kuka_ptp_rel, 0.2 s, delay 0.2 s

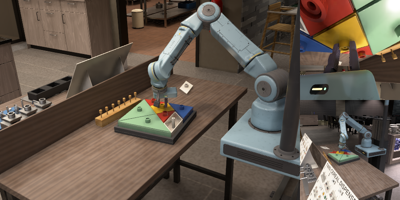R joints 18 52 57 115 124 -71 -27, 525 122 869, 17 -22 -96, 79 62 0, 22. Torso joints 501. Base. Camera -274 1289 1530, 54 -74 -41, -82 -57 -4

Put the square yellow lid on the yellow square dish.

PTP_REL {A1 -0.01, A2 -0.16, A3 0.08, A4 -0.14, A5 0.32, A6 -0.10, A7 -0.21}
GRIP(59.2)
